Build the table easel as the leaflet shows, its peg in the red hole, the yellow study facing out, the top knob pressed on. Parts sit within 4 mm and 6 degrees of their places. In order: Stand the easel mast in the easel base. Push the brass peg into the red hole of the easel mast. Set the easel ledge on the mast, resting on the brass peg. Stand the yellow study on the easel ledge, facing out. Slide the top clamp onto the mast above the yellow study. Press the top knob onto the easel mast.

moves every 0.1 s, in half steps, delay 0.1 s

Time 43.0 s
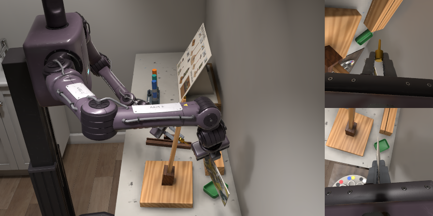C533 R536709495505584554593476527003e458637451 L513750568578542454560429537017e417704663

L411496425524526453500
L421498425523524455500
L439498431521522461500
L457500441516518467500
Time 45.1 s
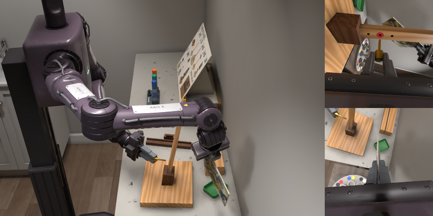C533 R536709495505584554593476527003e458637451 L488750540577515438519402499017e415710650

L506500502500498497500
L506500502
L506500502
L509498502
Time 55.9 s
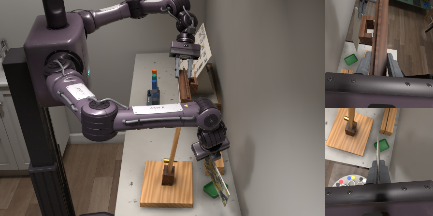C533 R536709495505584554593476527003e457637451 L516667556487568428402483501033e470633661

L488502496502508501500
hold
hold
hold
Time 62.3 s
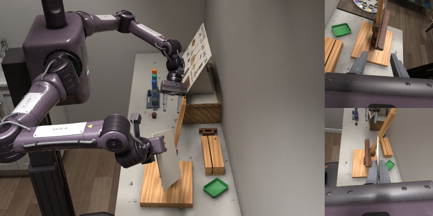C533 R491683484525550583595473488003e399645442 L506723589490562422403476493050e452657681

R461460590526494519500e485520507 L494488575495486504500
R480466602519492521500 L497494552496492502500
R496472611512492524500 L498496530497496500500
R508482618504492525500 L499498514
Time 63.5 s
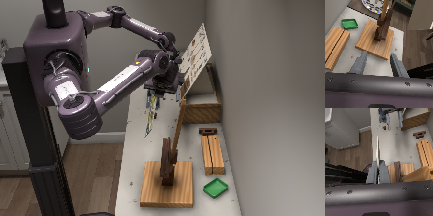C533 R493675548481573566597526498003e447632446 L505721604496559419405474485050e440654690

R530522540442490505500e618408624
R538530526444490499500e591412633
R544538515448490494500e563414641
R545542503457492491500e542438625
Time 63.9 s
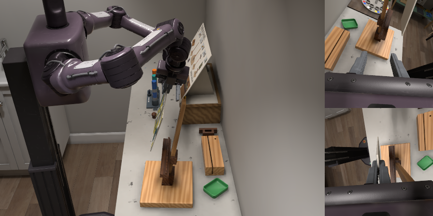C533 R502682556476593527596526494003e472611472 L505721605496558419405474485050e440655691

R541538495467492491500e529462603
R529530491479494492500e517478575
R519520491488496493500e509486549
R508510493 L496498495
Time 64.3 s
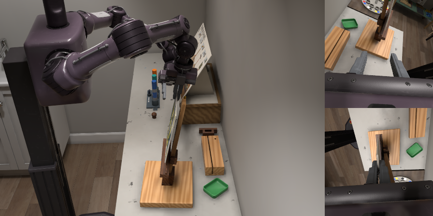C533 R511690556481598504598519494003e478601493 L505721605496558419405474485050e440655691

hold
hold
hold
R497500498499500502500
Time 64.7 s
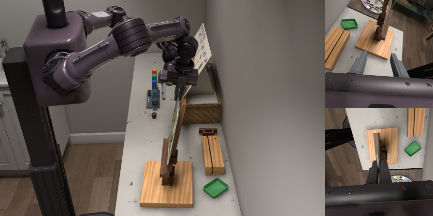C533 R511690556482598503598518494003e478600496 L505721605496558419405474485050e440655691

hold
R497498498
L500498497
hold
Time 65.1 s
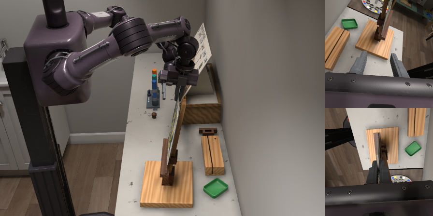C533 R511690556481598502598519494003e479600496 L505721605496558419405474485050e440655691

hold
hold
R498498496
R500500493498500499500
R502500491
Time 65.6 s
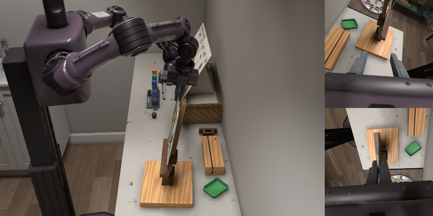C533 R511690555482598502598519494003e479600496 L505721605496558419405474485050e440655690

R500500493
R500502493
R501506496497500500500
R502508497
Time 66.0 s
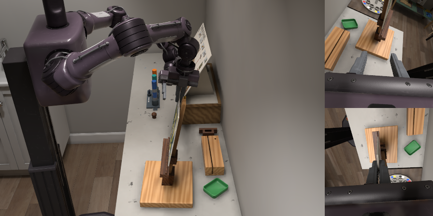C533 R512691554482598501598518494003e479600496 L505721604496558419405474485050e440655690

R500510497
R497510498
R495510496
R495510496
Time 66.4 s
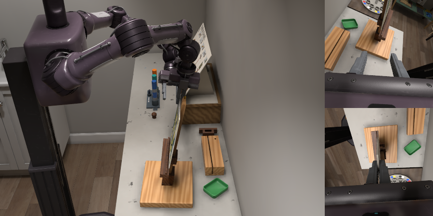C533 R513694554482598500598518494003e480601497 L505721605496558419405474485050e440655690

R494508498
R496508499
R496510499
R497508498
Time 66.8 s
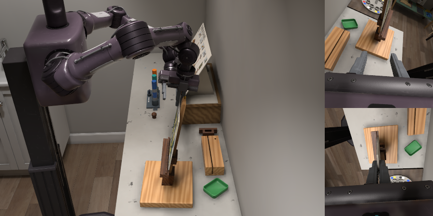C533 R512696554482598501598518494003e480603496 L505721605496558419405474485050e440655690

R497504498
hold
hold
R495500496501500498521
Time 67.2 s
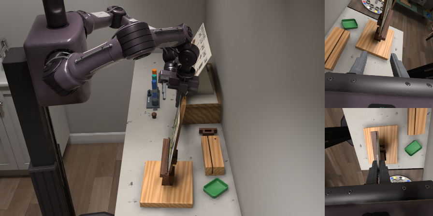C533 R512697554482598500598518494003e481603497 L505721605496558419405474485050e440655690

hold
hold
hold
hold
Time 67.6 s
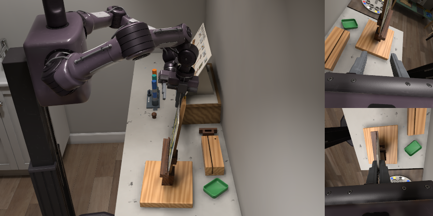C533 R512697554482598501598518494010e480603496 L505721605496558419405474485050e440655690

hold
hold
hold
R500496497
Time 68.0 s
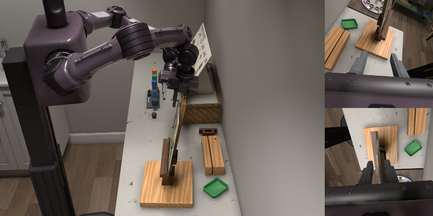C533 R512697554482598501598518494024e480603496 L505721605496558419405474485050e440655690

R500488497
R501478498
R504466498
R506452499
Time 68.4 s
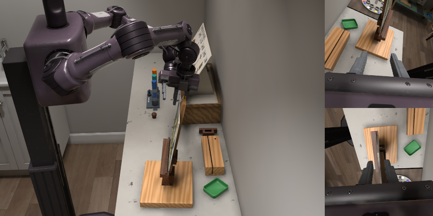C533 R513694554482598501598518494024e480602496 L505721605496558419405474485050e440655690

R510438503504500498500e483470513
R516436509509502494500
R521442518513504489500
R524458528516506485500
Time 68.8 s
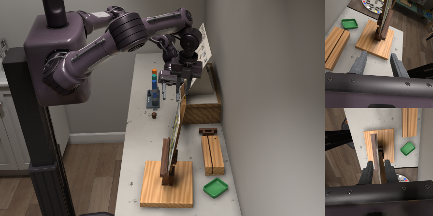C533 R516681556485599506599515493024e476597496 L505721605496558419405474485050e440655690

R524476535520508483500
R521490533519510484500
R515500526514510488500
R507504518509506492500
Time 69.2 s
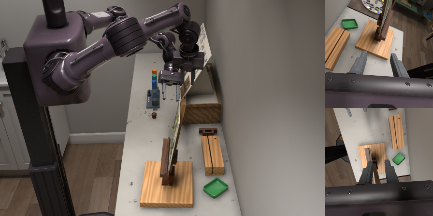C533 R522677564499598520599504488024e475599490 L505721604496558419405474485050e440655690

R501502508
R497500500
hold
hold
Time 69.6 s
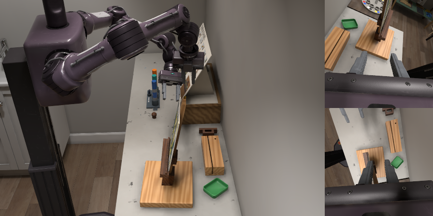C533 R522677565501598522599502487024e476599490 L505721605496558419405474485050e440655690

hold
hold
R499500494
R498500493
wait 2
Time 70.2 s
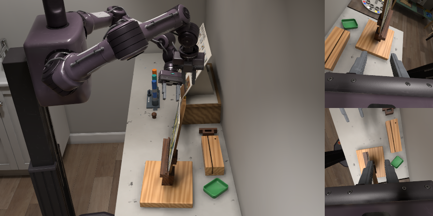C533 R523678565501598522599502487024e476600489 L505721605496558419405474485050e440655690

hold
B500503500
B501511500
B502521500
B503532501
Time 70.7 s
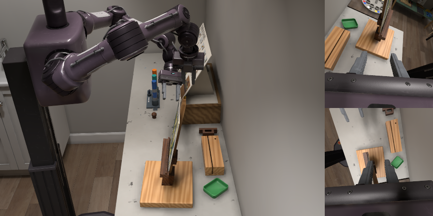C533 R522677566501598522599502487024e475600491 L505721605496559419405474485050e440655692

B504541502
B505547502
B505551501
B505553501
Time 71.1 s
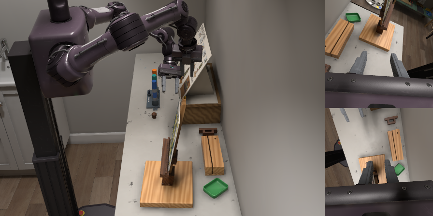C533 R522677584501598522599502487024e475599509 L505721624497559419405474485050e439655710

B505553501
B505551502
B505546502
B504540501
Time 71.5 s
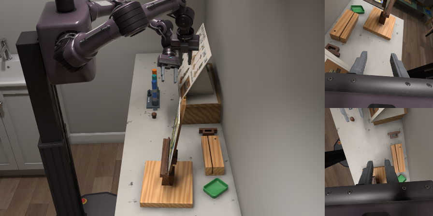C533 R521677609501598522599502488024e475600533 L504721648497558419405474485050e437655734

B503532501
B503523501
B502513500
hold
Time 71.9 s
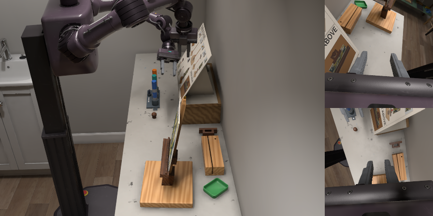C533 R521677626501598521599502488024e475600548 L503721665497558419405474484050e437655750

hold
hold
hold
hold
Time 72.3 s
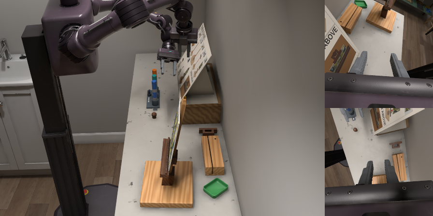C533 R521677624501598522599502488024e475600548 L503721663497559419405474484050e437655750

hold
hold
hold
hold
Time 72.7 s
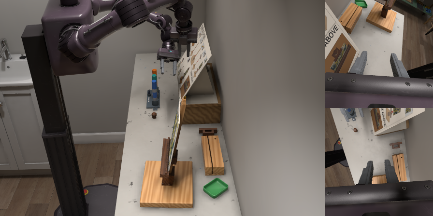C533 R521677625501598522599502488024e475600549 L503721665497558419405474484050e437655750

R502510494500506500500
R510526497501514498540
R520548497501524498540
R530568497501536498540
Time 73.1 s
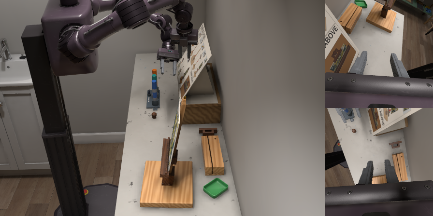C533 R522680625502598522599502483024e476601549 L503721664497558419405474484050e437655750

R540588497501548496540
R545604496502556494537e532554514
R545612493503560492500e531558518
R545614493503562492500e532568524
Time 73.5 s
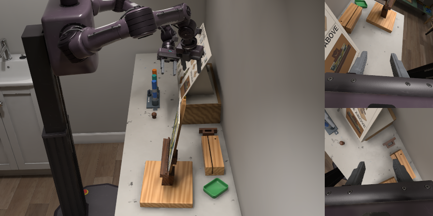C533 R532703624513597520584500445074e483615551 L503721665497558419405474484050e437655750

R542614494504562491500e530572530
R540614492504562491500e527574535
R538614493505562489500e523576539
R535614493504560488500
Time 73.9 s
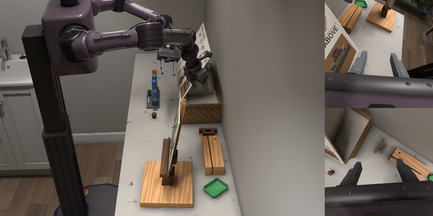C533 R541725623525596513554498416075e488626556 L503721664497558419405474484050e437655750

R529616494504556488500e512600541
R525614496505550489500e504606542
R517600497505542489500
R512578501503532490500
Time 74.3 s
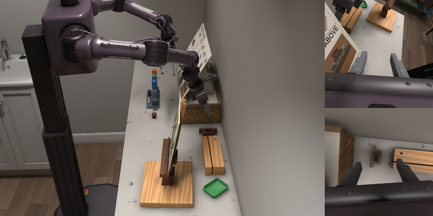C533 R548751623536593503514498401075e491647565 L503721665497558419405474484050e437655750

R506554502502520494500e489562529
R502534501502512497500
R500516497
hold
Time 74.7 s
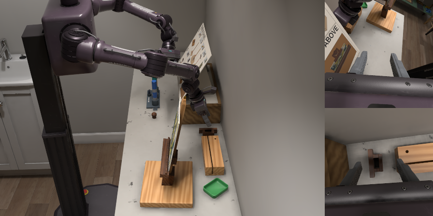C533 R550765623541591498496499400075e489660570 L503721665497558419405474484050e437655750

hold
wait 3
R498496499
hold
hold
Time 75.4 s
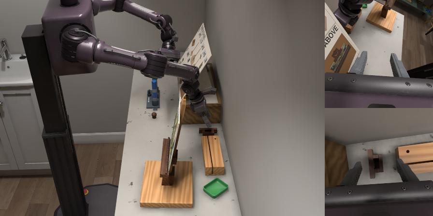C533 R550765623541591498496500400075e489660571 L503721665497558419405474484050e437655750

hold
R497506498
R497514498
R498528499
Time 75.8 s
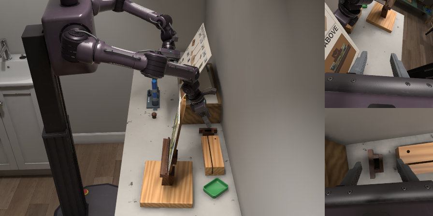C533 R550766623541591498496499400075e489660571 L503721665497558419405474484050e437655750

R500536500
R497544500
R498546499500500497500
R496544499
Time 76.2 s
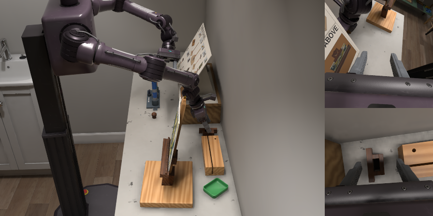C533 R550775624541591498496499400075e487666575 L503721665497558419405474484050e437655750

R497540498
R497532498
R497524498
R497514498
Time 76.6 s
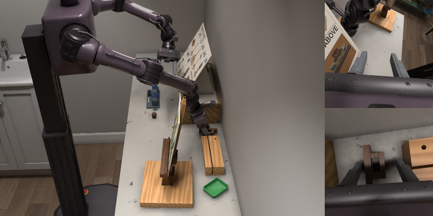C533 R550784624542591498496499400075e484672579 L503721665497558419405474484050e437655750

R497506498e495504516
R497502498
hold
hold
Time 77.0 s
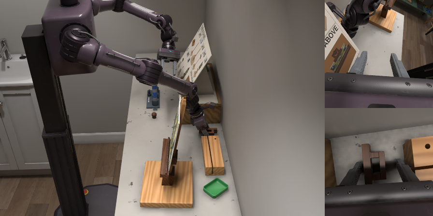C533 R550786624542591497496499400075e483674582 L503721665497558419405474484050e437655750

R498498496502500501460
R498498496502500501460
R498498496500500500460
hold
R497496498500500500460
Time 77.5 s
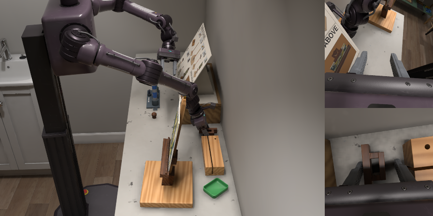C533 R551786624541591498496500400052e483674582 L503721665497558419405474484050e437655750

R497496498500500500460
R497498498501500498490
R497498498501500498490
R495498496500500500490
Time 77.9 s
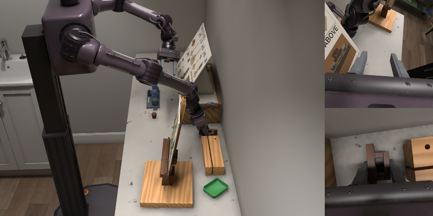C533 R550786624542591498496500400042e483674581 L503721665497558419405474484050e437655750

hold
hold
hold
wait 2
R498492496 L494510498503494500500
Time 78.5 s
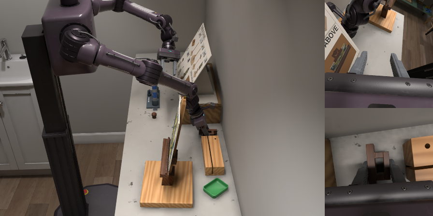C533 R550786624541591498496500400042e483674581 L503721665497558419405474484050e437655750

R498484496 L491522496504486498506
R498472499 L484540495508474496500
R497462500 L478556496514464495500
R497450498 L470570498516454495500
